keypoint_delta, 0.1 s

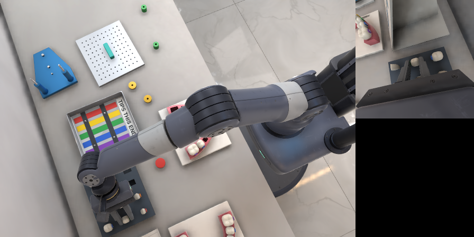R -153 965 -29, 26 80 -55, -91 1 -42, 23. Base. Camera 1868, 0 96 27, 100 0 0

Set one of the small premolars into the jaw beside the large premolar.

R500489500479500491521500510 B500500500
